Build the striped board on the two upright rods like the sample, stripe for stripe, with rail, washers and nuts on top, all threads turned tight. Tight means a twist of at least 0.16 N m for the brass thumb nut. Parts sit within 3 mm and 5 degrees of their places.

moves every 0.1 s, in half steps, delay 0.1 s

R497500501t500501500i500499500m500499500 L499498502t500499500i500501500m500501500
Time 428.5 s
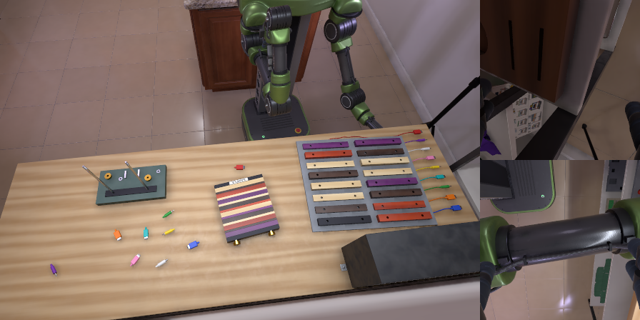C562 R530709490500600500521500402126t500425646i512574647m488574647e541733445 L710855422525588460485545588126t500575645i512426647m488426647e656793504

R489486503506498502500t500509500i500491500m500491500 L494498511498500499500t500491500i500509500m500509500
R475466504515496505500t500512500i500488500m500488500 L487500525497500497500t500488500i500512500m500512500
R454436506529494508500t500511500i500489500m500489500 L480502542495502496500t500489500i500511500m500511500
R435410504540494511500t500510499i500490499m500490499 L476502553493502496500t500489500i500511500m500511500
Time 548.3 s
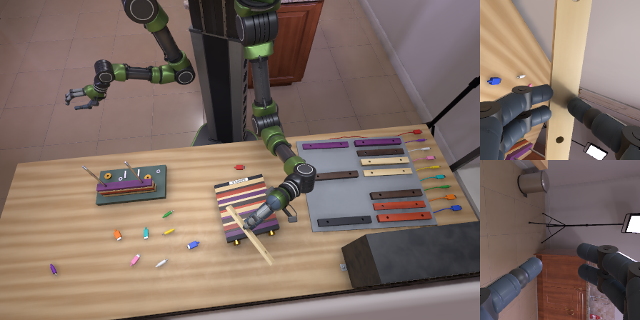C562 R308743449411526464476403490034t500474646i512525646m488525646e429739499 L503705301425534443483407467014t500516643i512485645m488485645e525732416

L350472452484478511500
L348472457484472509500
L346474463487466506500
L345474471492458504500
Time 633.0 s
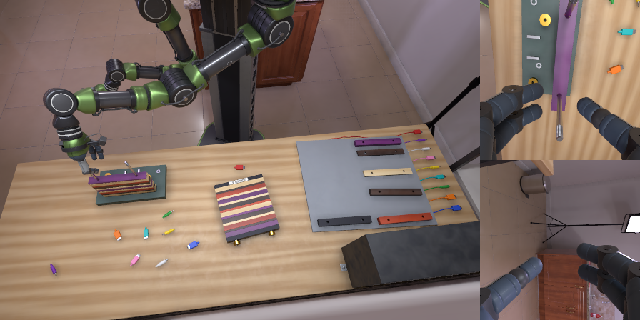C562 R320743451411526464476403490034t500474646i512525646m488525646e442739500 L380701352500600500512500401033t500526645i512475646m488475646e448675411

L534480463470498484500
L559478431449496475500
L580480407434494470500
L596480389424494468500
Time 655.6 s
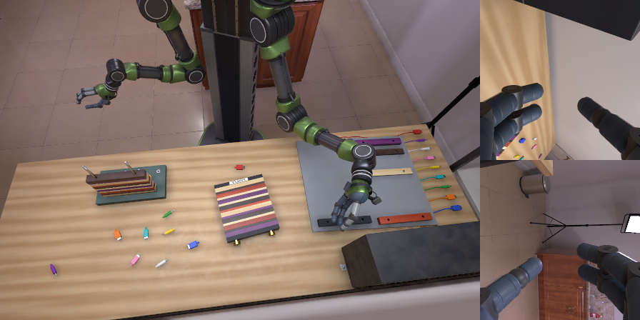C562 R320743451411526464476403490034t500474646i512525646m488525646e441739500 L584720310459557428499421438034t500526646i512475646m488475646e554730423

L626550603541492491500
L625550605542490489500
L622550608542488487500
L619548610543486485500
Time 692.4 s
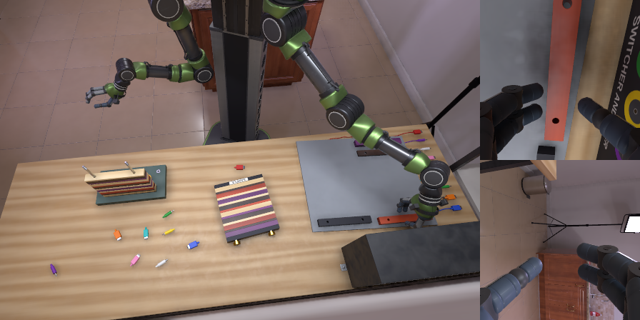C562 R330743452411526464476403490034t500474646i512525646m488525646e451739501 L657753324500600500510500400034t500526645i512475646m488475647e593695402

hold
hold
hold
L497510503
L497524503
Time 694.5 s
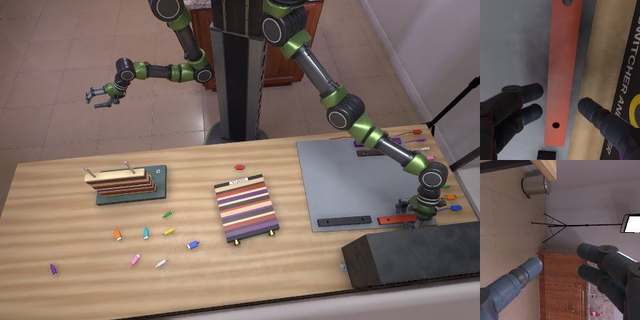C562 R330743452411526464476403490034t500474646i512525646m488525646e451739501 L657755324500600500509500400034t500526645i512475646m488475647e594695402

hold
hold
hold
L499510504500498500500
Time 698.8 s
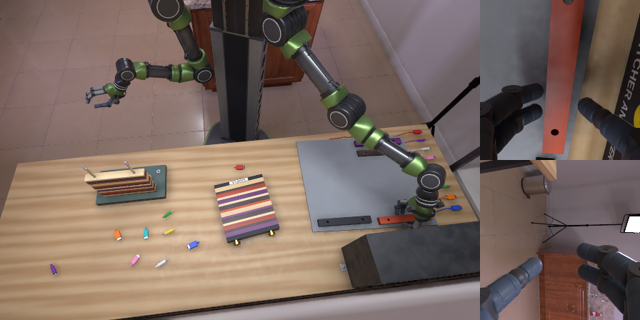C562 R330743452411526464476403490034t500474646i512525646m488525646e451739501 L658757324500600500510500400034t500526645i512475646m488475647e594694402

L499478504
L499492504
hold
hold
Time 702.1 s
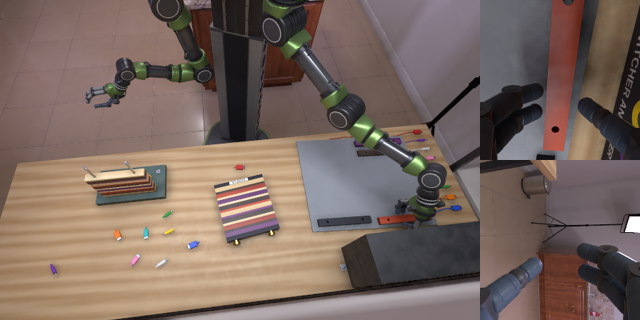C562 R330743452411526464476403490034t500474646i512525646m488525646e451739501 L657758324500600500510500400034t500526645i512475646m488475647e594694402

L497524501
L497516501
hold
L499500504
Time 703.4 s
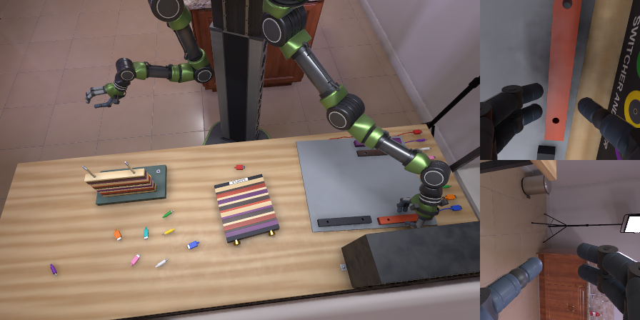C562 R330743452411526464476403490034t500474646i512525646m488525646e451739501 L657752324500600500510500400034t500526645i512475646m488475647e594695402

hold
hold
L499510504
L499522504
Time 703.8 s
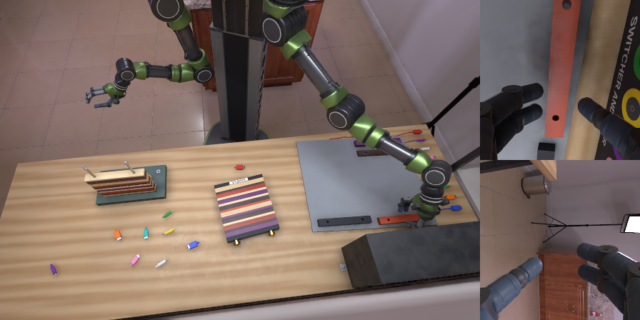C562 R330743452411526464476403490034t500474646i512525646m488525646e451739501 L657752324500600500510500400034t500526645i512475646m488475647e594695402

L499532504501500498500
L499532504
L499530504
L499528502
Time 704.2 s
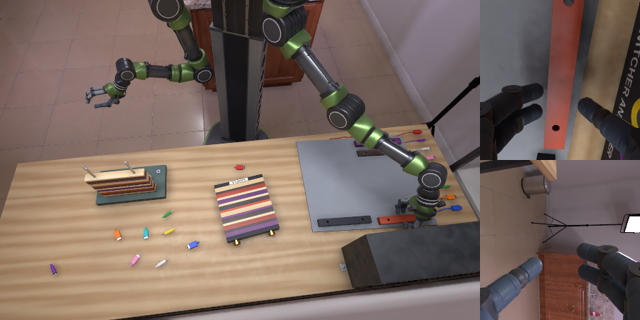C562 R330743452411526464476403490034t500474646i512525646m488525646e451739501 L657758324500600500510500400034t500526645i512475646m488475647e594695402

L499526502
L499524502
L499516504
hold
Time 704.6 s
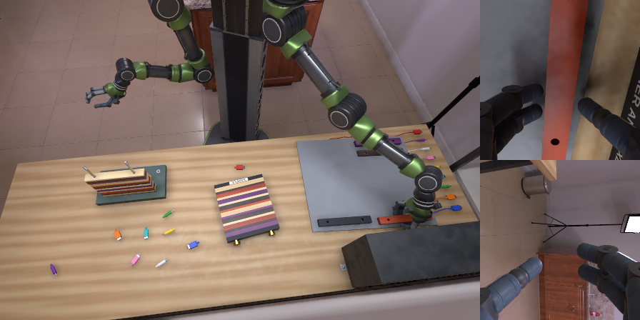C562 R330743452411526464476403490034t500474646i512525646m488525646e451739501 L657763324500600500510500400034t500526645i512475646m488475647e594693402

hold
hold
hold
L497472501
L497450501
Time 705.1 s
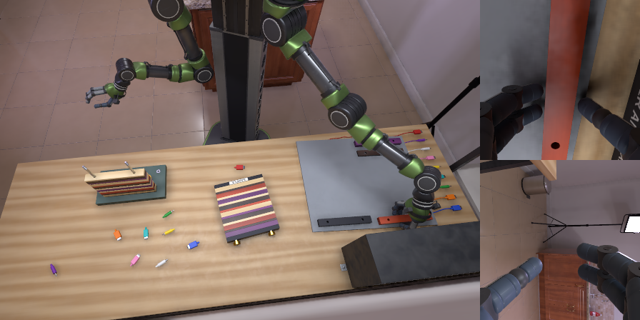C562 R330743452411526464476403490034t500474646i512525646m488525646e451739501 L657763325500600500510500400034t500526645i512475646m488475647e594693402

L497434501
L499438504
L499456504
hold
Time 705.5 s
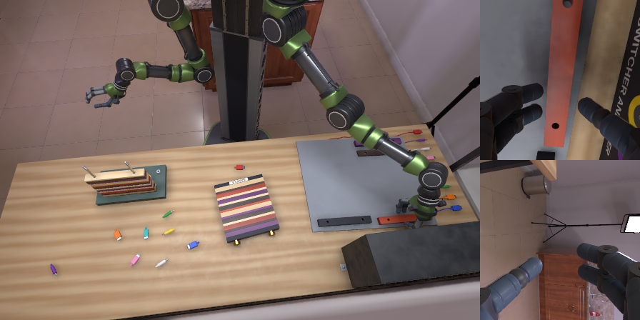C562 R330743452411526464476403490034t500474646i512525646m488525646e451739501 L657753324501600500510500400034t500526645i512475646m488475647e593695402

hold
hold
hold
L497510503
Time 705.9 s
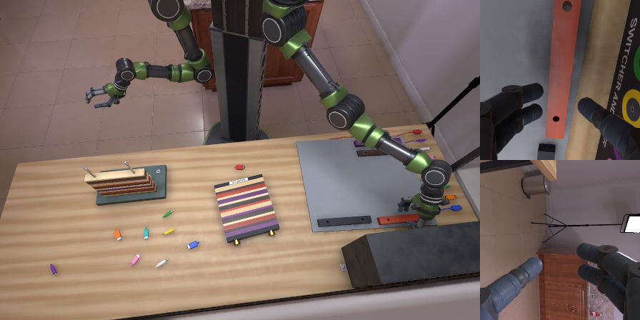C562 R330743452411526464476403490034t500474646i512525646m488525646e451739501 L658752324500600500510500400034t500526645i512475646m488475647e594695402

L497522503
L497532503499500502500
L497532501
L499530502
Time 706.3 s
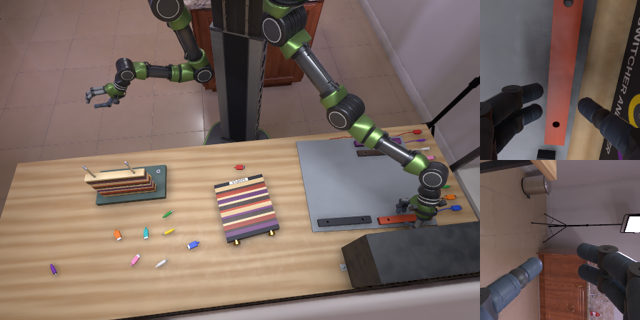C562 R330743452411526464476403490034t500474646i512525646m488525646e451739501 L657756324500600500510500400034t500526645i512475646m488475647e594695402

L499528504
L499526504
L499524504
L499516502
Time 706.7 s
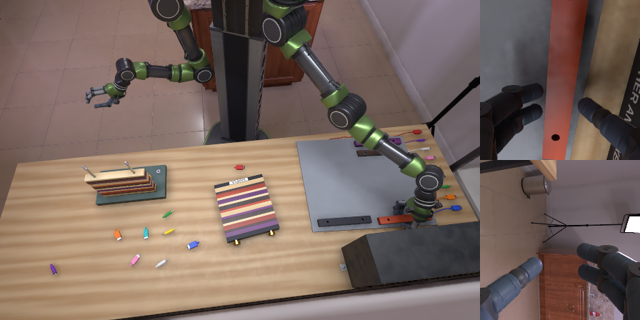C562 R330743452411526464476403490034t500474646i512525646m488525646e451739501 L657761325500600500510500400034t500526645i512475646m488475647e594693402

hold
hold
hold
L497472503
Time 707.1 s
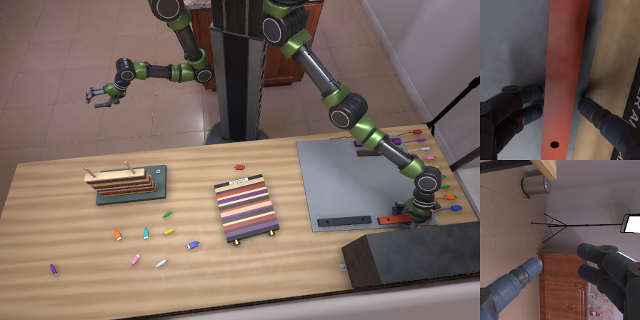C562 R330743452411526464476403490034t500474646i512525646m488525646e451739501 L657763324500600500510500400034t500526645i512475646m488475647e595692401

L497450503
L497434503
L497438503
L499458504
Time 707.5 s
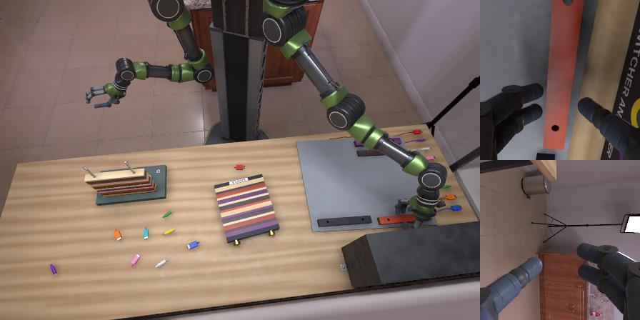C562 R330743452411526464476403490034t500474646i512525646m488525646e451739501 L657756324500600500510500400034t500526645i512475646m488475647e594695402

L499478504
hold
hold
hold
L497510501
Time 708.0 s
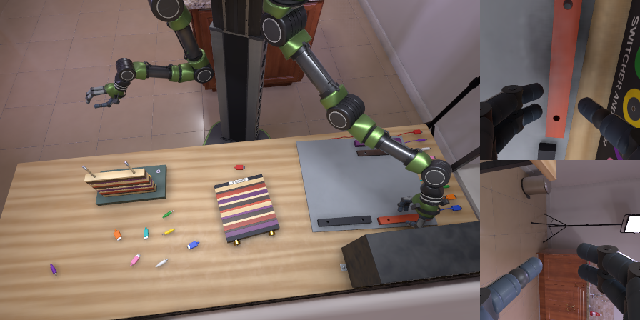C562 R330743452411526464476403490034t500474646i512525646m488525646e451739501 L657752324500600500510500400034t500526645i512475646m488475647e594695402

L497522501
L499530502
L499530502
L499528502
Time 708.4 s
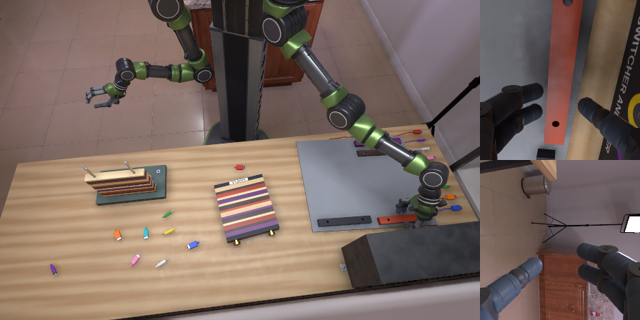C562 R330743452411526464476403490034t500474646i512525646m488525646e451739501 L657756324499600500510500400034t500526645i512475646m488475647e594694402

L499528502
L499526504
L499524504
L499516504
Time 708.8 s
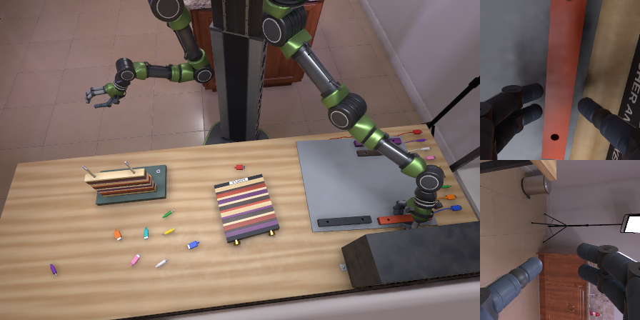C562 R330743452411526464476403490034t500474646i512525646m488525646e451739501 L657761324500600500510500400034t500526645i512475646m488475647e594693402

hold
hold
hold
L497474501
L497450501
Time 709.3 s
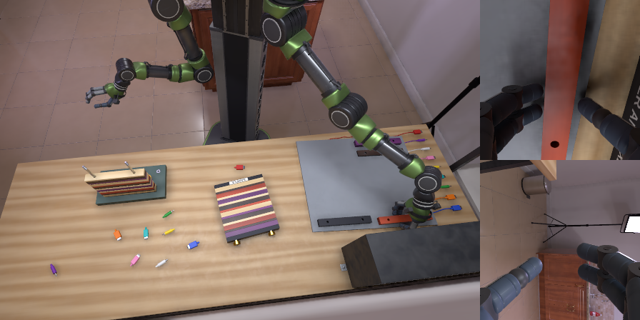C562 R330743452411526464476403490034t500474646i512525646m488525646e451739501 L657763324500600500510500400034t500526645i512475646m488475647e595692401

L497436503
L497438503
L499458504
L499478504
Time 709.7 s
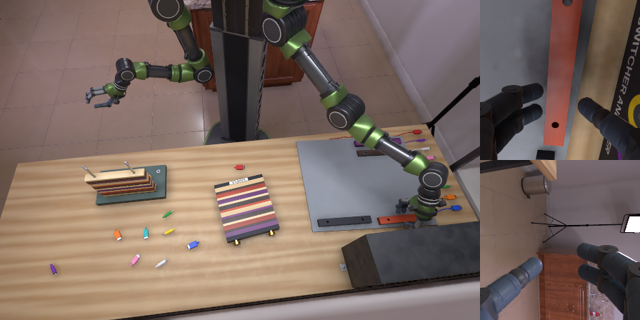C562 R330743452411526464476403490034t500474646i512525646m488525646e451739501 L657754324500600500510500400034t500526645i512475646m488475647e594695402

hold
hold
hold
L499510502
L499522502499502497500
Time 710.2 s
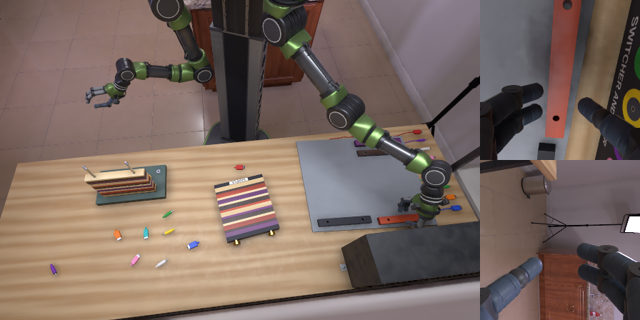C562 R330743452411526464476403490034t500474646i512525646m488525646e451739501 L657752324500600500510500400034t500526645i512475646m488475647e594695402

L499530502
L497530501
L497528503
L499528504
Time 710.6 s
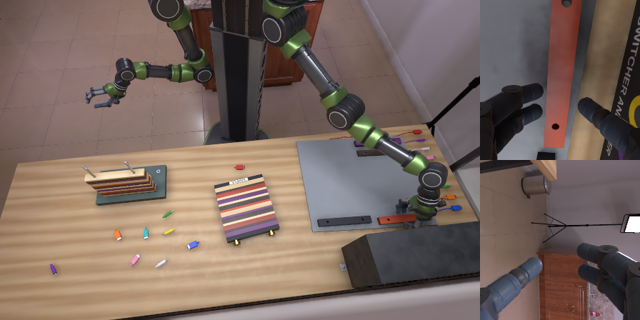C562 R330743452411526464476403490034t500474646i512525646m488525646e451739501 L657757324500600500509500400034t500526645i512475646m488475647e594695402

L499528504
L499524502
L499516502
L499506502
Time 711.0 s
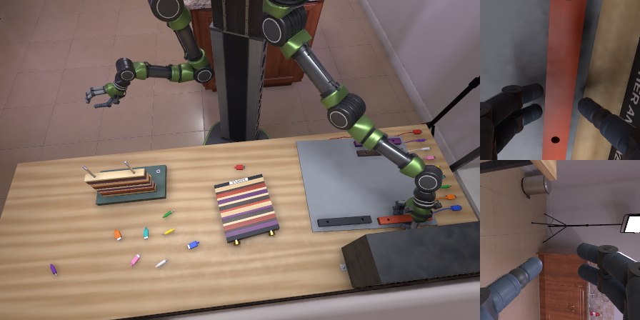C562 R330743452411526464476403490034t500474646i512525646m488525646e451739501 L657762324501600500509500400034t500526645i512475646m488475647e594694402

hold
hold
L497474503
L497450503
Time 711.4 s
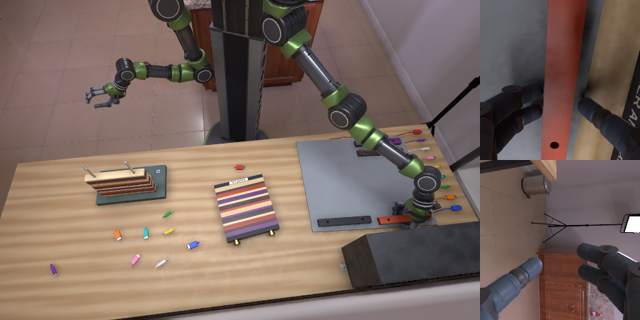C562 R330743452411526464476403490034t500474646i512525646m488525646e451739501 L657763324501600500509500400034t500526645i512475646m488475647e594693402

L497434503
L497438503
L499458504
hold
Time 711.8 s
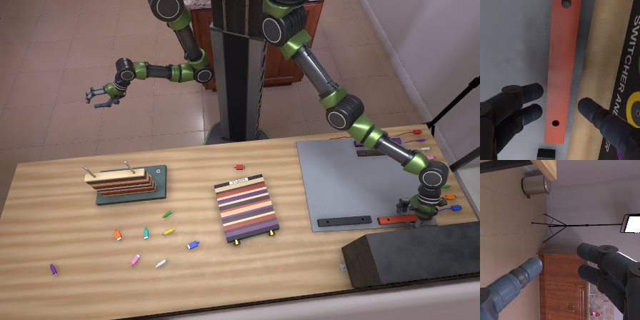C562 R330743452411526464476403490034t500474646i512525646m488525646e451739501 L657753324501600500509499400034t500526645i512475646m488475647e593696403

L499490502
hold
hold
L497510503500498500500
L497522503
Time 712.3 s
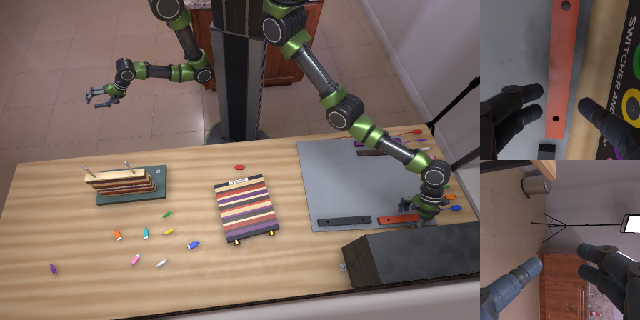C562 R330743452411526464476403490034t500474646i512525646m488525646e451739501 L657752324501600500509500400034t500526645i512475646m488475647e593695402

L497532503499498502500
L499530502
L499530502
L499528504500500500500
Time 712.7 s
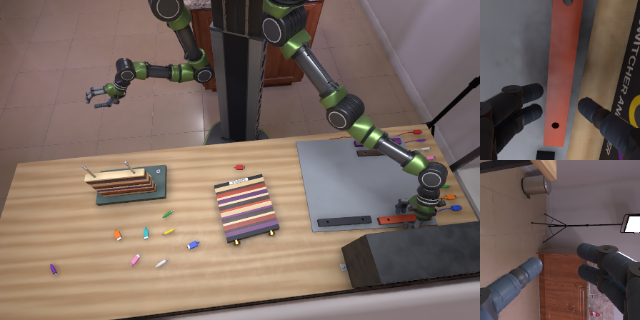C562 R330743452411526464476403490034t500474646i512525646m488525646e451739501 L657757324500600500510500401034t500526645i512475646m488475647e594695402

L499528504
L499524504
L499516504
hold
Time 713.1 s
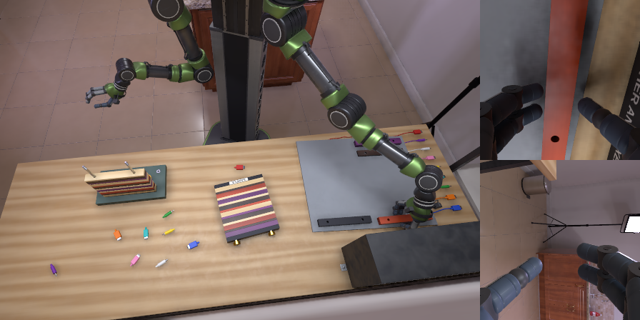C562 R330743452411526464476403490034t500474646i512525646m488525646e451739501 L657762324500600500510500401034t500526645i512475646m488475647e594693402

hold
hold
L497474501
L497450501
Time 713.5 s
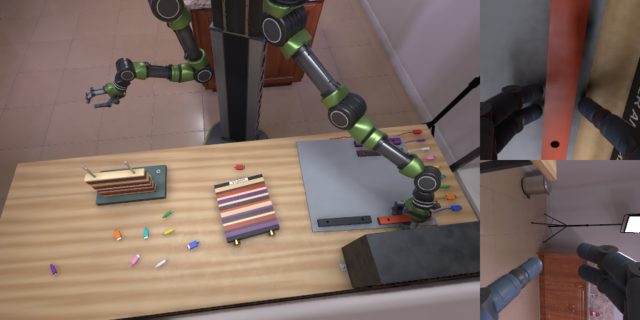C562 R330743452411526464476403490034t500474646i512525646m488525646e451739501 L657763324500600500510500401034t500526645i512475646m488475647e594693402

L497434501
L497438503
L499458504
hold
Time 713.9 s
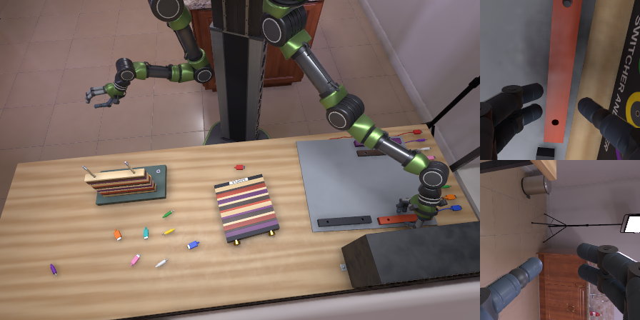C562 R330743452411526464476403490034t500474646i512525646m488525646e451739501 L657753324500600500510500401034t500526645i512475646m488475647e593695402

hold
hold
hold
L497510503
L497522503
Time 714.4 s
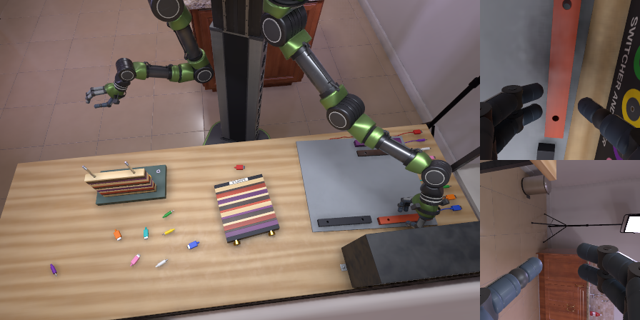C562 R330743452411526464476403490034t500474646i512525646m488525646e451739501 L657752324500600500510500401034t500526645i512475646m488475647e594695402

L499530504
L499530502
L499528502
L499528504
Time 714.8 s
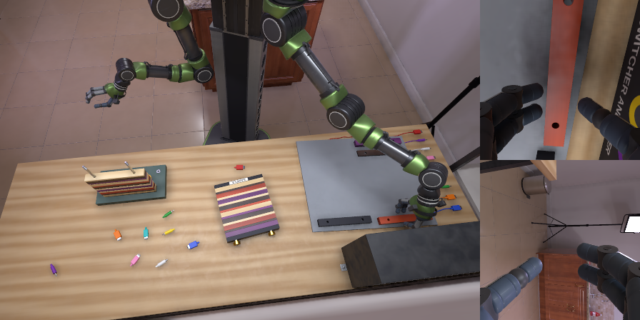C562 R330743452411526464476403490034t500474646i512525646m488525646e451739501 L657757324500600500510500401034t500526645i512475646m488475647e594694402

L499526504
L499524504
L499516502
hold
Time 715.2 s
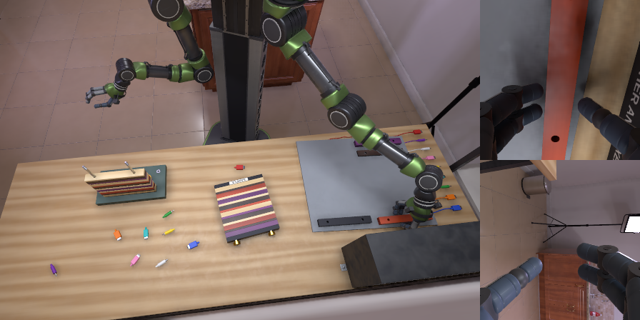C562 R330743452411526464476403490034t500474646i512525646m488525646e451739501 L657762324500600500510500401034t500526645i512475646m488475647e594693402

hold
hold
hold
L497474503
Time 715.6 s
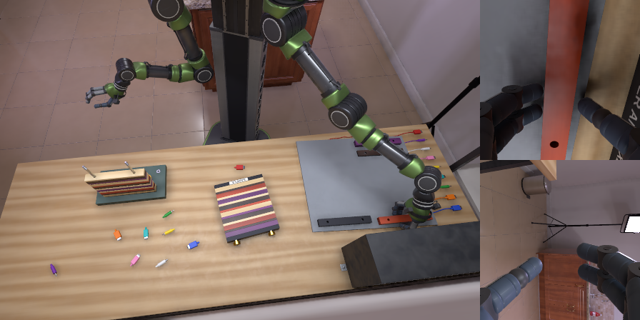C562 R330743452411526464476403490034t500474646i512525646m488525646e451739501 L657763324500600500510500401034t500526645i512475646m488475647e594693401

L497450503
L497436503
L497438503
L499458504
